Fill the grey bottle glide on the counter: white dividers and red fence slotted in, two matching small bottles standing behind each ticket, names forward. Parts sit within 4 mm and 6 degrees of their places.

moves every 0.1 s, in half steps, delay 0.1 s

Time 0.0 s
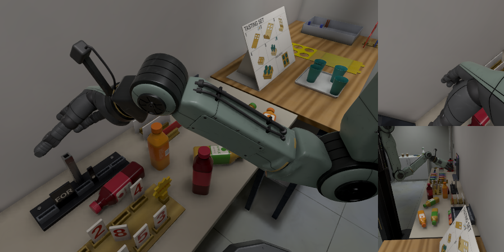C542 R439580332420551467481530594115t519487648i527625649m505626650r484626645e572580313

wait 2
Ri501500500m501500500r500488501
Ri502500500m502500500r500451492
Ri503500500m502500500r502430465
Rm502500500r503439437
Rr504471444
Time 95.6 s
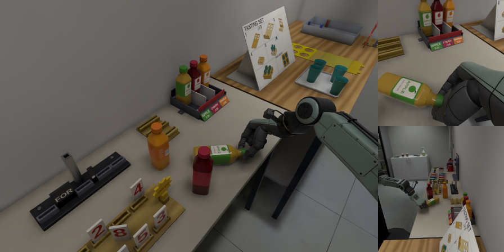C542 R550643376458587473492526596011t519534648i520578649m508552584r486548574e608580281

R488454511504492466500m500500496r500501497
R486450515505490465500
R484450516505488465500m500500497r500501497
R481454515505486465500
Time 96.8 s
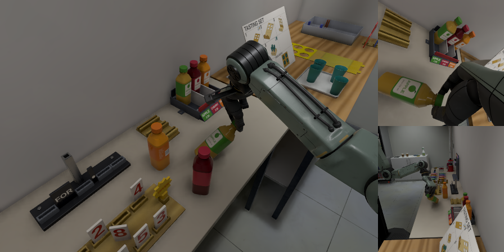C542 R541618384533594489480518596012t520535648i521579650m508554576r486552567e589575299

R475480495515480473500
R477482491515480473500
R478484489516478474500
R478486486516478474500
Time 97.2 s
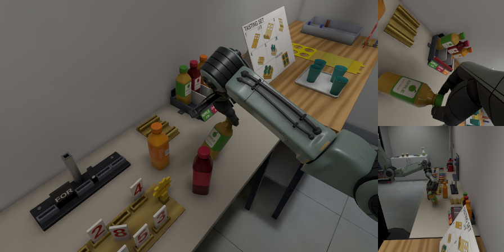C542 R537613384553584505469513594012t520535648i521579650m508554575r486552567e583574298

R479484483518478476500
R482478481519478478500
R484474477520478479500
R484468477518476483500
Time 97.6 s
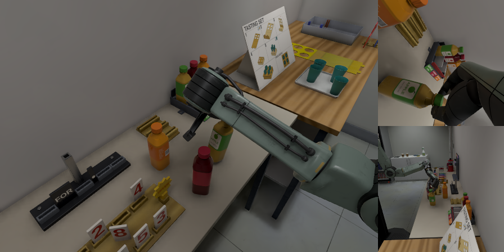C542 R533609381565571526456508589012t521535648i521578650m508554575r486552567e583575294

R486466483513472487500
R486470505507468493500
R487478528503464501500
R489482541501464502500
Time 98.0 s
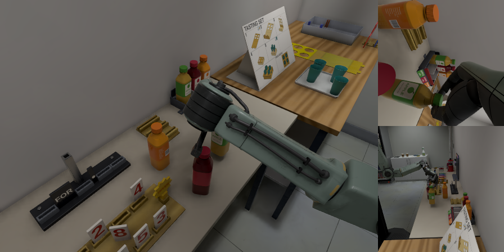C542 R529602379564561547438504578012t521535648i521578650m508554575r486552567e587577289

R491486547501464502500
R489488548501462502500
R488488547501462502500
R490488546501462502500t499519494
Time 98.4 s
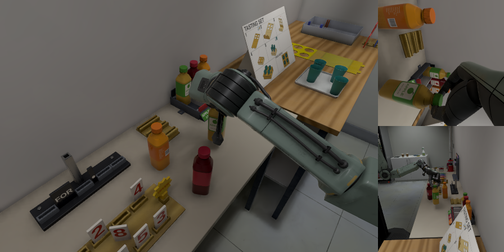C542 R526599390548561563419504558012t521535648i521578650m508554575r486552567e592578289

R491486547502462503500
R492484549502462503500
R490484550502462503500
R490486550499462503500
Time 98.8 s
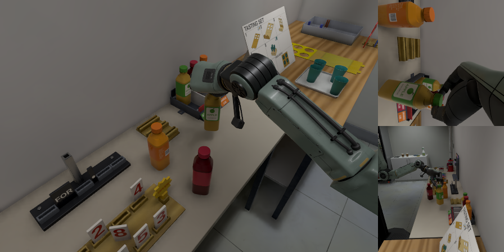C542 R523596402525560576405502530012t521535648i521578650m508554575r486552567e595578292

R490488550499462503500
R492486552502462503500
R493486551501462502500
R493486551501462502500
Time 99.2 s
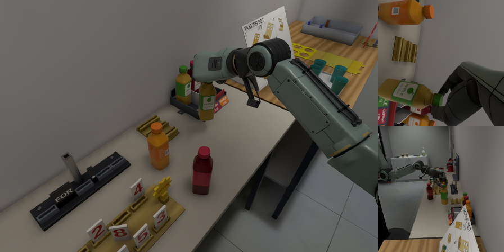C542 R519594413502560580400501502012t520535648i521578650m508554575r486552567e594575302

R490486550501462502500
R490486550501462502500
R492486552501462502500
R492486552501462502500
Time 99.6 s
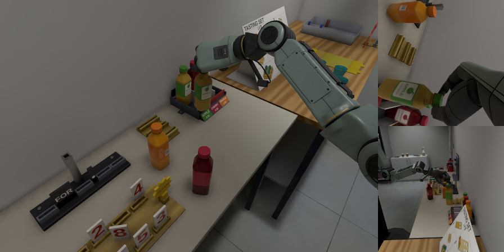C542 R516592425479559578404500473012t520535648i521578650m508554575r486552567e592570317

R490486550501464502500
R493490543501468502500
R495494532500472500500
R498498518500480500500
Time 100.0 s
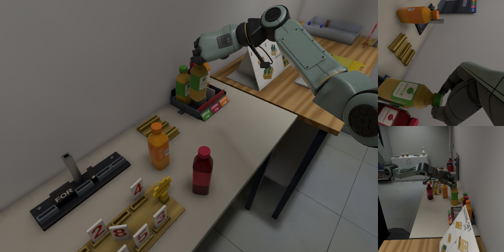C542 R514590434461558571412500452012t520535648i521578650m508554575r486552567e590562330

R500500507500488500500
R500500500500494500500
hold
R502498499
